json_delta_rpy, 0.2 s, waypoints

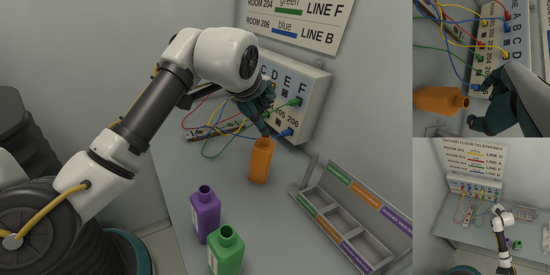R 550 -409 185, 38 -37 -85, 69 72 -1, 30, tips 15 16 124, 15 77 125, 6 44 74, -10 41 66, -22 39 60. Base. Camera 196 -625 442, 52 61 -60, 75 -66 -2

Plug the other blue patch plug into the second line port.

{"arm": {"position": {"x": 5.4, "y": -3.6, "z": -15.7}, "thumb": {"thumb_x": 0.1, "thumb_y": -0.1, "thumb_z": 0.0}, "index": {"index_x": 0.0, "index_y": 0.2, "index_z": 0.0}, "middle": {"middle_x": 0.0, "middle_y": 0.0, "middle_z": 0.1}, "ring": {"ring_x": 0.0, "ring_y": 0.2, "ring_z": -0.2}, "little": {"little_x": 0.3, "little_y": 0.0, "little_z": 0.0}}, "base": {"forward": -0.1, "left": 0.0, "turn_left": 0.0}}
